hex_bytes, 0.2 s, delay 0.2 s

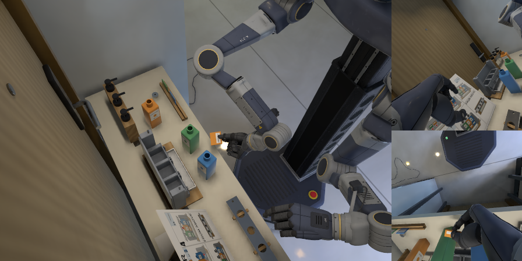R 83 976 526, -89 26 37, 26 96 -6, 0, tips 15 40 124, 17 52 126, 6 44 63, -10 42 57, -22 41 52. L 195 804 201, -56 82 11, 80 57 -15, 26, tips 15 -19 124, 15 -75 125, 6 -43 74, -10 -41 66, -21 -39 60. Base. Camera 1058, -1 87 50, 100 1 0

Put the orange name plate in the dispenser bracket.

7B474B7C06A59F18A3FFF800800800800800800800800800800800800800800800800800800800800800BAD800800800800800800800800800800800800800800800800800800
